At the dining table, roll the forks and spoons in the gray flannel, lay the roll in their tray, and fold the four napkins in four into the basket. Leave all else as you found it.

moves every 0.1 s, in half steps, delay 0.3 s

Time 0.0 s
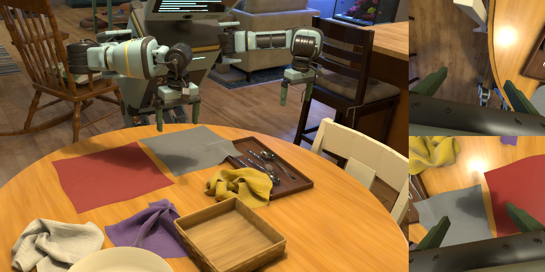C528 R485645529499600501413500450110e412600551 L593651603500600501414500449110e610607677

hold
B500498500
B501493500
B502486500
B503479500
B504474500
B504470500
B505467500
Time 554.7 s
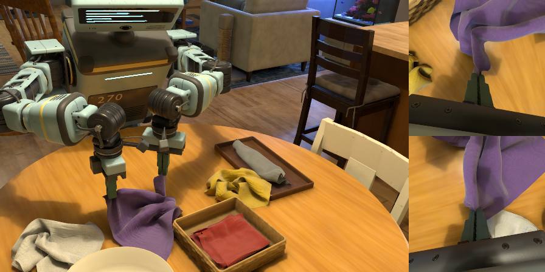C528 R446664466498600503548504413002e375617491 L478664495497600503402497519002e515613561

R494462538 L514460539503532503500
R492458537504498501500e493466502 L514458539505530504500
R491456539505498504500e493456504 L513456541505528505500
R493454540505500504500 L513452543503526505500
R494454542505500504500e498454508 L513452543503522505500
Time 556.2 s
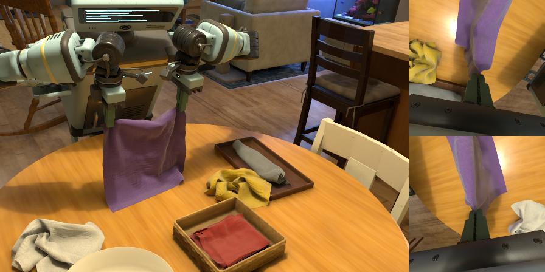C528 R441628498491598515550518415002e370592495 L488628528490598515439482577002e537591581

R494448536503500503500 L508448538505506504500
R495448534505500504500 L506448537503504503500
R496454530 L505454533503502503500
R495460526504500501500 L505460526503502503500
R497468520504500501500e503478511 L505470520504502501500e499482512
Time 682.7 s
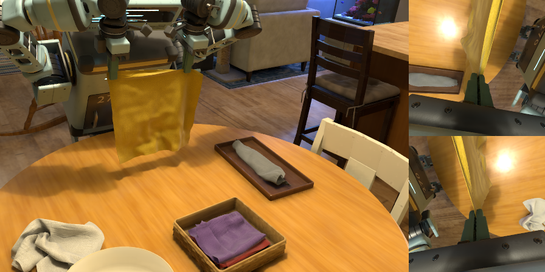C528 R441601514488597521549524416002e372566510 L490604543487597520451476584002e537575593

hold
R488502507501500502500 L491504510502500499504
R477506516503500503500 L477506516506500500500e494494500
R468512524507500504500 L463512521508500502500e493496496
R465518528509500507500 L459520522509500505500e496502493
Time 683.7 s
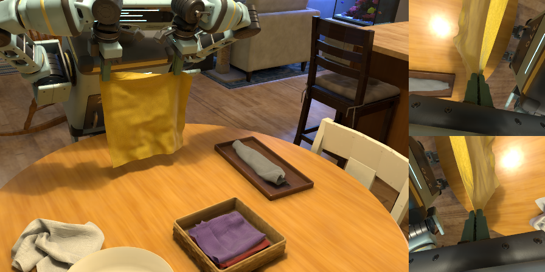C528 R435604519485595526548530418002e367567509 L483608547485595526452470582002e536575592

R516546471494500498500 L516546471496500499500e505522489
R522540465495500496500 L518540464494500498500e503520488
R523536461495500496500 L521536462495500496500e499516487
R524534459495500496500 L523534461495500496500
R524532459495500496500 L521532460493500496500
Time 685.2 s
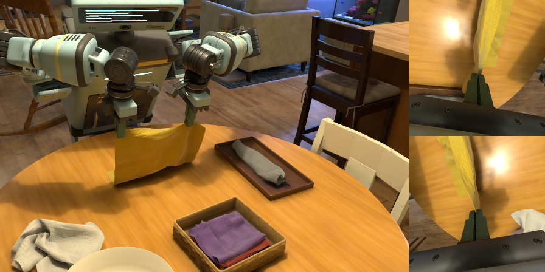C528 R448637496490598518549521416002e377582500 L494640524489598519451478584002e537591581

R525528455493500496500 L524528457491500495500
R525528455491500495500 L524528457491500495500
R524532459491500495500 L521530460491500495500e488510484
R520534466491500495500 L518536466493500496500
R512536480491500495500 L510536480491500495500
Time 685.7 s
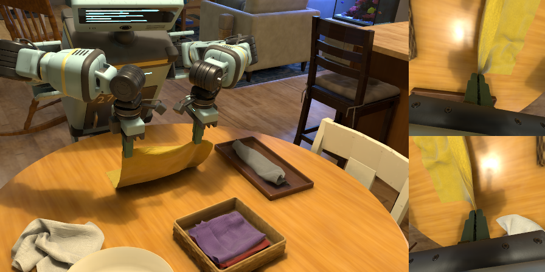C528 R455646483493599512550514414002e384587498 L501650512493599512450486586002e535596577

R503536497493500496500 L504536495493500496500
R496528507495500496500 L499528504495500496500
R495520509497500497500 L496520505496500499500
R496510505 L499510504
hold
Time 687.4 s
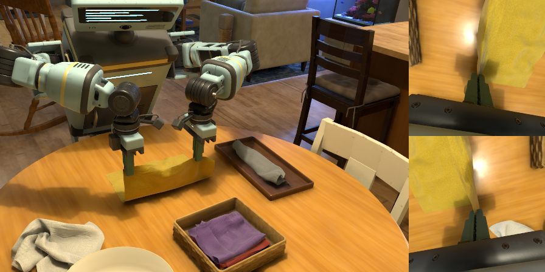C528 R455659483501600498551497414002e378589496 L501662511499600502449498586002e537600578

R476510533493500496500 L476508533
R476512533493500496500 L474510532
R475514530491500495500e469512498 L477512531e503494505
R475516530491500493500e472520496 L477514531
R477518531493500494500e474524495 L477514531
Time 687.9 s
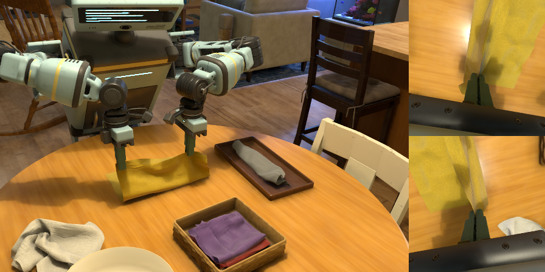C528 R448660492506599490552488415002e369587497 L495663519500600500448500585002e540598581

R479516530493500496500e477526494 L477514529
R486512521492500498500 L486510521
R490508512496500499500 L492508512
R493506509499500498500 L494506507
R499508512499498498500e495520495 L494506507
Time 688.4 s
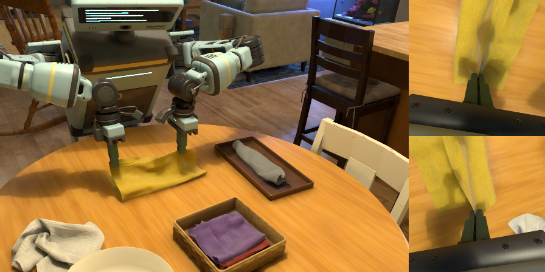C528 R442664500511598482551479416002e361592496 L489666527499600500448500585002e541597583

R505508520498492499500e499568481 L493504509501500498500
R503506518498494499500e499616473 L495504509
R491504502496502499500e486636482 L494504507
R480508497495506496500e483632495 L491508510
R477516508491506495500e488622505 L486514519
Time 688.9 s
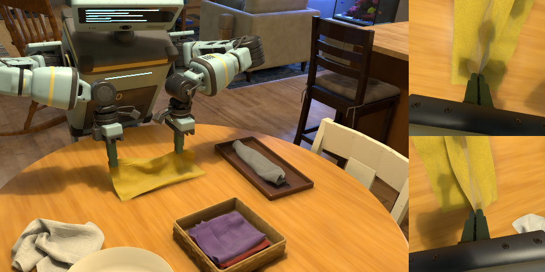C528 R441666504513597480553476418002e360599494 L487668530500600500448500585002e541598583

R477526523489502495500e497618512 L484522527
R482526526489500495500e500606516 L485520525
R483526522491500495500e498586520 L483520522
R486522519493500496500e498562520 L486518521
R489520516495500496500e498540516 L489516516
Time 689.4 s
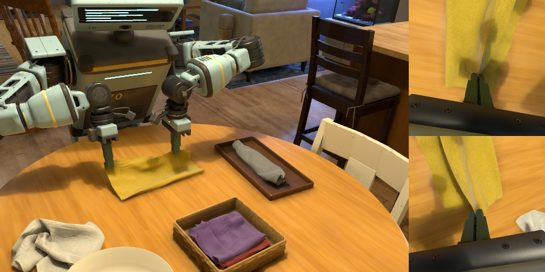C528 R436670507516595474550470419002e357632493 L484671534500600500448500585002e541598583

R494514513494500498500e499528510 L493514510
R495510509496500499500e500518506 L496508507
hold
L500500500
hold
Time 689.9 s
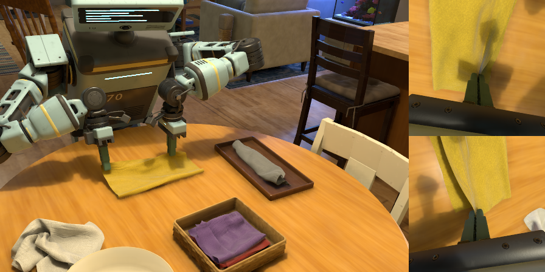C528 R433675512519593468549463421002e356648497 L480676539500600500448500585002e541600582

hold
hold
R501500502 L500500506
R505502505e509512505 L503498513
R506504510e513522506 L503496518
R506508510e512524508 L503498518
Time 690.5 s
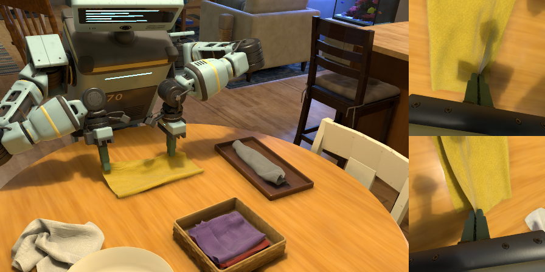C528 R433676512519593468549463421002e356649498 L480676539500600500448500585002e541600582

R500514508e504518507 L502506509
R496516505 L501514498
R495516503 L498520493
R496514499 L498520493
R497512497 L498518493
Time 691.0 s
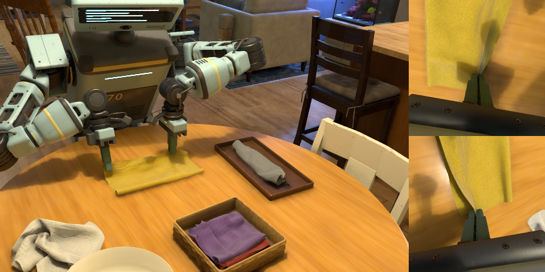C528 R433678514519593468549463421002e359653499 L481676543500600500448500585002e543600584

R497512497 L497516495
R499508498 L499512496
R501506498 L501508496
L501504498
R500502500
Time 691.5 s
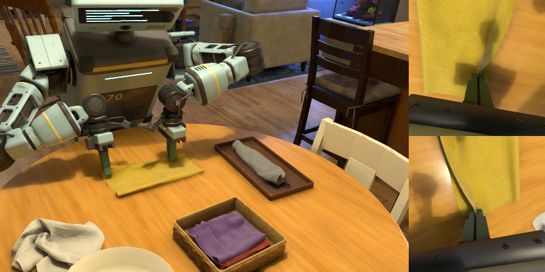C528 R432681514519593468549463421002e356655500 L480681541500600500448500585002e542603582

hold
hold
L500502500
R500500500500500500526 L500502500500500500526
hold
hold
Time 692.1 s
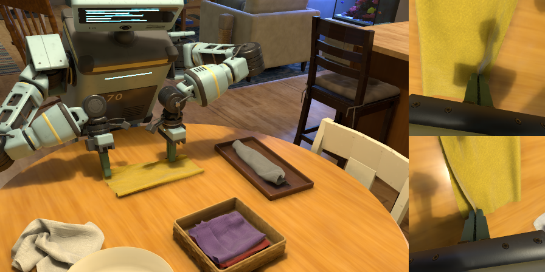C528 R433682514519593468549463421002e356655501 L480682541500600500448500585002e542604581

hold
hold
hold
R493496510505500504500 L499498502
R488490520510500507500 L496494505
R488484521514502508500e516508500 L498484508500504500500
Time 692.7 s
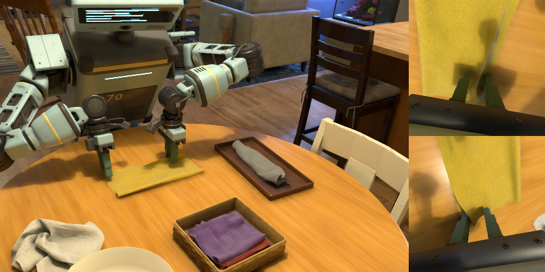C528 R433682514519593468549463421028e356655501 L480682541500600500448500585028e541604581

R489482518518502509500e518514503 L500476506500508500500
R493488510513500506500e512510503 L505468505500510500500
L505466504500510500500
L503476503500508500500
hold
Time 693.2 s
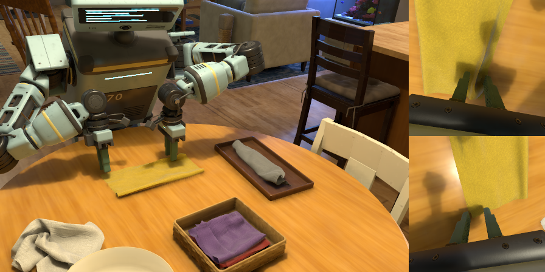C528 R430679518513596477550474417028e358657501 L480679542500600500450500587028e542602582

hold
hold
R502484492e505482491 L507490496500508500500e502490507
R504466485501498502500e509466482 L515480492500518500500
R506452477503498505500e511450476 L520472489500526500500
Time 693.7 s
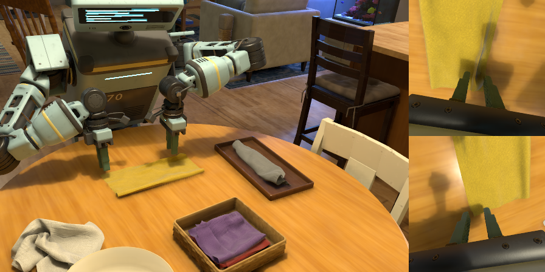C528 R430678519513597479550476417028e359657501 L481674543500600500455500589028e543600584

R508450473505498505500e505436474 L522474489500532500500
R508450473503498503500e500432477 L524476488499534502500
R507452475504496501500e497436482 L524480488501534502500
R509454476502496501500e498442485 L522484488502534501500
R507456475501496502500e499444487 L521486485502534501500
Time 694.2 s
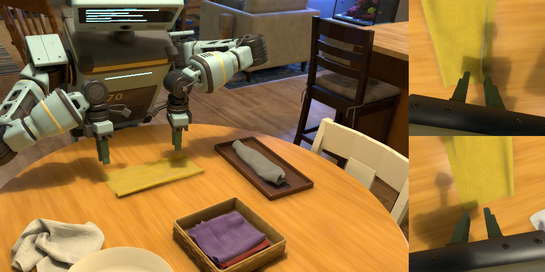C528 R431668513510598482552479417028e360647496 L485669540500600500475500597028e544597586

R506460479501496502500e498446491 L521488485501534502500
R505464481e495450495 L520490487501532502500
R505470483502498501500e495460496 L518494488500528500500
R504476485502498501500e499470498 L513496489500524500500
R503482488e496476499 L511498491500520500500
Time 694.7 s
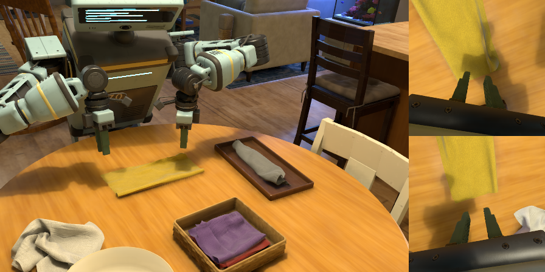C528 R433656507509598484555481419028e360631492 L491665537498600502506498600028e546598589

R502488492499498502500e501480498 L508500494502514501500
Re502488499 L503500497500508500500
L500500500500502500500
hold
hold
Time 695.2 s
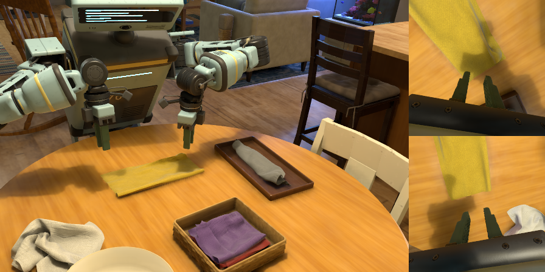C528 R434651504508598484557482420028e359623492 L494664534498600503525497597028e547599589

hold
R499500502502500499500
R501502504504498499500
R502504509506496500500
R503504513508494500500
R503506518511492499500e498498501
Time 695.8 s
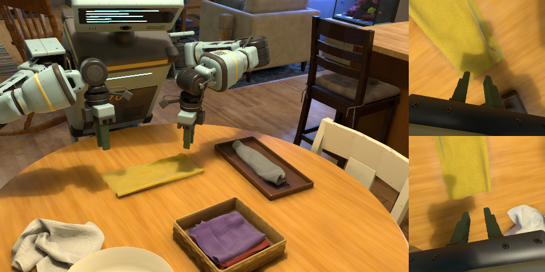C528 R434651504509599486557483420028e359623492 L494664534498600503525498597028e547599589

R506506524513488497500e496498501
R505506528518486497500e491498502
R505506535521486498500e496500501
R508504540524486496500e496500501
R508502544526484495500e496504501
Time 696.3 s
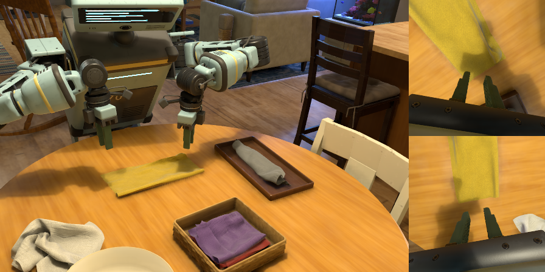C528 R435653509511599496563490423028e359623492 L494664534498600503525498597028e547599589

R507500548529482492500e493504502
R508496552532482490500e491504502
R510490555534482489500e491504502
R512484555537484487500e491504502
R511476557542484485500e493504502
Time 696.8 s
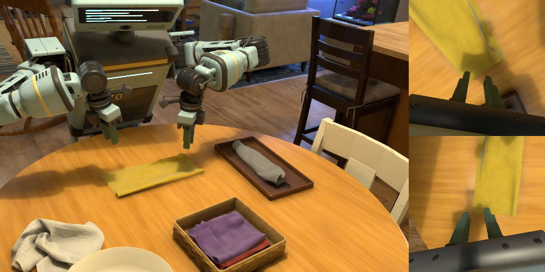C528 R437653520514597522574504433028e357623492 L494664534498600503525498597028e547599589

R513468558542486483500e491504502
R516460554543488479500e489504503
R519452551546492478500e489504503
R521444545548496476500e489506503
R525436536549500474500e489506503
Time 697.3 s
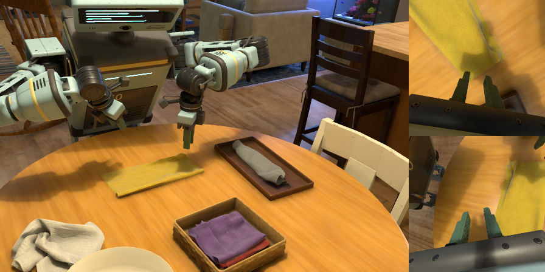C528 R440647535521580556584515448028e355624493 L494664534498600503525498597028e547599589

R528428526549504472500e491506504
R531424515549508472500e491506504
R533422501549514472500e486506504
R535418485549520472500e488506505
R538420469549524474500e486506504
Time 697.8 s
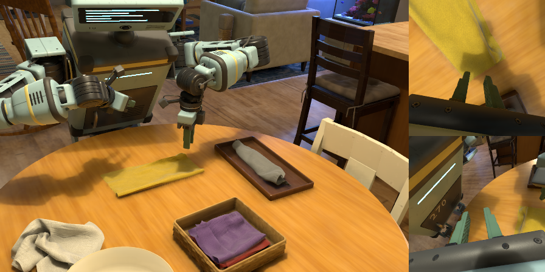C528 R447630545535541584588516455028e352625493 L494664534498600503525498597028e547599589

R542422454546530476500e486506504
R543430437545534481500e486506504
R542440423544538485500e486506504
R540452407543542489500e488506505
R539468399541546495500e484506506
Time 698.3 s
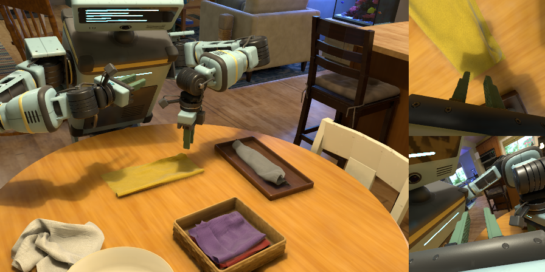C528 R457609538558493581580518443028e349627494 L494664534498600503525498597028e547599589

R535484389539548501500e486508506
R533502383538548506500e488504505
R528518383534546512500e488506505
R529534388532546519500e493502502
R531548403525544528500e500498500
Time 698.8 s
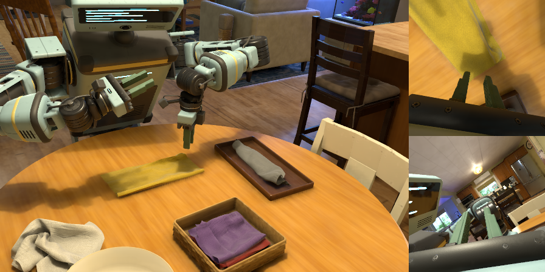C528 R468600511584466543554539426028e345628496 L494664534498600503525498597028e547599589

R534554431517536536500e507488496
R534556460509528542500
R532558484504520545500e521478491
R527558499500514546500e521480491
R520560512497508547500e523478492
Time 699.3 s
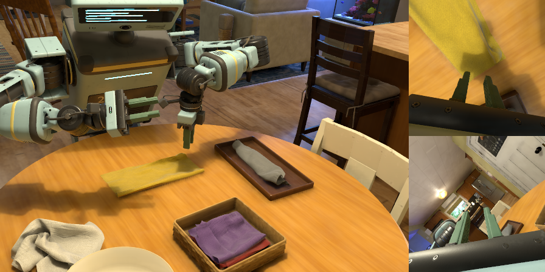C528 R476612487599484502512563424028e345627496 L494664534498600503525498597028e547599589

R510560517495506548500e525474492
R500560523492502550500e521474493
R491560526492498552500e522474494
R483558531492494550500e520472495
R476556535492492550500e522470496
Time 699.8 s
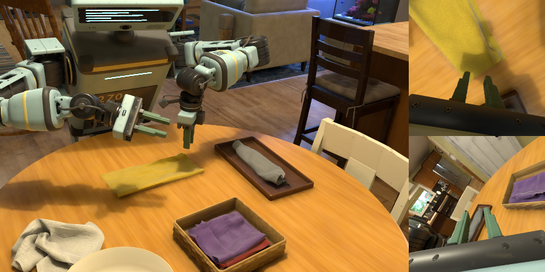C528 R481628488596527492477559422028e351621494 L494664534498600503525498597028e547599589

R467550535492490550500e524474496
R461546535493488548500e521474498
R457540536493486546500
R453534533494484544500
R448530531494482544500
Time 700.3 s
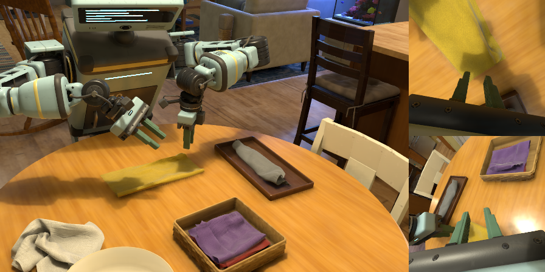C528 R475642497575566495461538416028e356614492 L494664534498600503525498597028e547599589

R448524529494482542500
R449518527494484538500
R448514523494484536500
R448510521497484534500
R453506520498486531500
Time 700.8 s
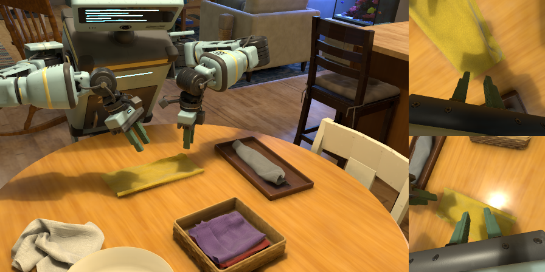C528 R462650505545590499464517408028e360607492 L494664534498600503525498597028e547599589

R456504517498486529500
R459502513497486526500
R466498511498488522500
R470498510499490518500
R473498507500492516500
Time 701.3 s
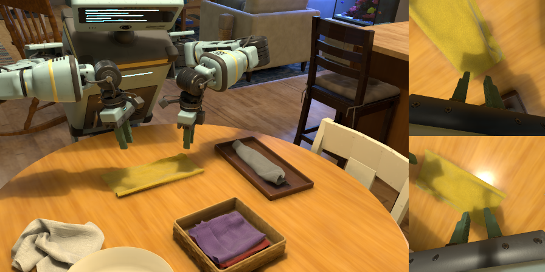C528 R448652510517598500474505404028e363603493 L494664534498600503525498597028e547599589

R478498506500494515500
R484498504499494510500
R489498503500496506500
hold
hold
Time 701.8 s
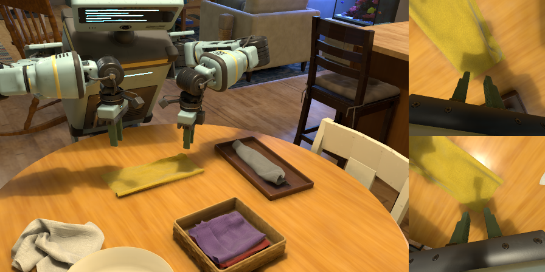C528 R441651513502600500482501402028e365600493 L494664534498600503525498597028e547599589

R500500500
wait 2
R515504513498508499500 L503500497500508500500
R532508526498516499500 L506500493499514502500
R547512538498522499500e558490500 L509502490499520502500
R554516544500526500500e567484504 L510504488499524502500
R557518547499528498500e573492506 L508504488500526500500
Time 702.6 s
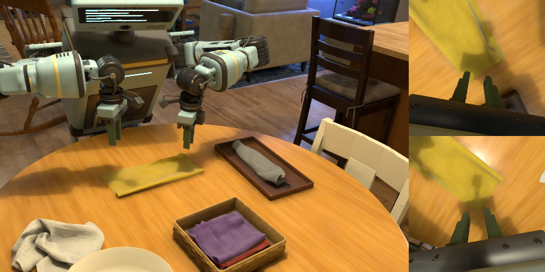C528 R441651514500600500481500402028e366600493 L494664534498600503527498596028e547599589

R558520545499528498500e573496508 L510506488502526501500
R558522545499530498500 L510504488501526502500
R558524545499530498500 L510508488499526502500
R558526543499530498500 L510508488499526502500
R558526543499530498500 L507508490500526500500
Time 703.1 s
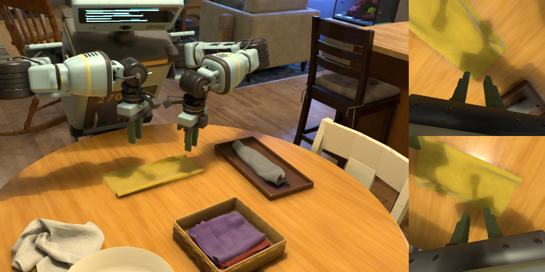C528 R455656525501600498459499409028e384598494 L497665531498600504547498588028e547601588

R559526541501530498500e568504523 L507512490500526500500
R557528541501528498500e567504527 L507514490499526502500
R557532541499528498500e567510529 L507518490499526502500
R554532538499528498500e562512530 L507518491498526501500
R547530532501526496500 L506520493498522501500
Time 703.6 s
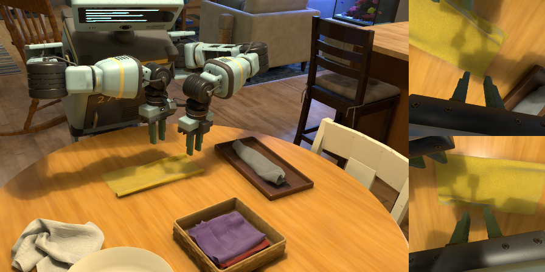C528 R471663537501600497435498424028e404598499 L499667528497600505567498574028e547604587

R541526526501520496500 L506518493500518500500
R532520519499516498500 L504514495500514500500e499502498
R523514515498512499500 L501510496500510500500
R510508509 L501504498500506500500
R503502503
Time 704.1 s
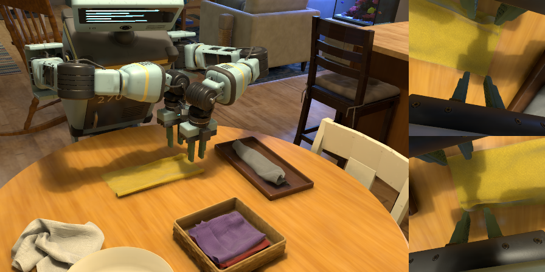C528 R484671547502600496419499442028e419602507 L501672526497600505581500558028e547608586

hold
hold
R504506501 L502506501
R505512504 L504512501
R507520504 L504518501
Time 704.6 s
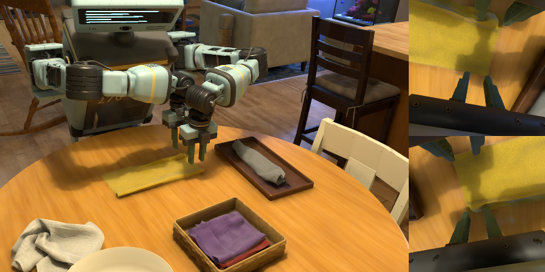C528 R487673549502600495416499446028e423603509 L501673526497600505584500554028e546608586

R507524504 L501522502
R506526502 L501524502
R502526501 L502524501
R500526500e502506501 L500524500
R498524499 L500524500
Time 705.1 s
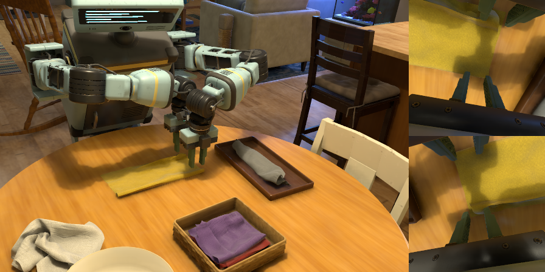C528 R489677550502600495416499446028e424605510 L502677526497600505584500554028e547610586

R498520499 L501522498
R496518499 L501520498
R497512497 L500514500
R499508498 L500510500
R499508498
